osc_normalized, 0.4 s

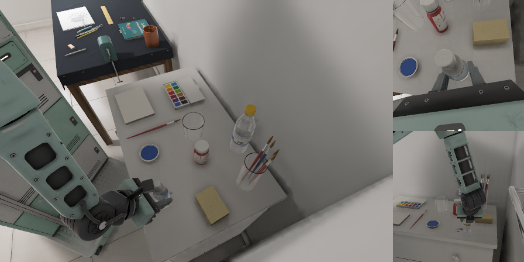R 734 -7 65, 33 57 -75, 87 -50 0, 43. Camera 888 -150 646, -20 55 -81, 94 35 1

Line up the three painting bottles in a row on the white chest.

[0.000, 0.000, 0.000, 0.000, 0.000, 0.000, -0.22]
